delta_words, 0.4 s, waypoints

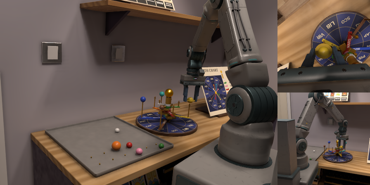R 272 271 1122, -1 100 -1, -97 -1 -24, 45. Base. Camera 423, 1 22 98, 100 -6 0

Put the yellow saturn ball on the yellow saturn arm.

R down 14 tipright 1 close 10 B500500500
